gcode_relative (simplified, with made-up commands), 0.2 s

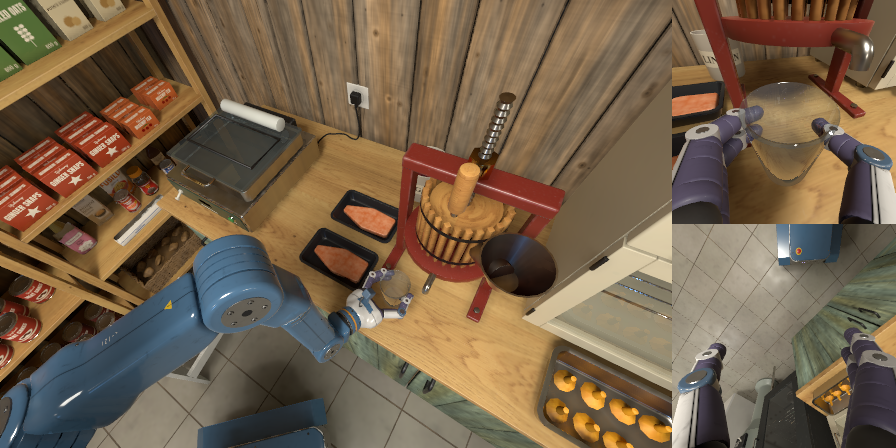R 547 -225 342, 0 0 -100, 0 100 0, 126, tips 0 -75 146, 12 74 147, -12 74 147. L 650 394 86, 85 42 -32, 43 -90 -4, 53, tips 0 39 145, 12 -30 146, -12 -32 147. Camera 533 135 821, 1 55 -84, 97 -21 -13

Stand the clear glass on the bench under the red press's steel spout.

T2 G91 G1 X25.5 Y-20.4 Z-11.3 A-0.3 B0.3 C-0.7 S37.8
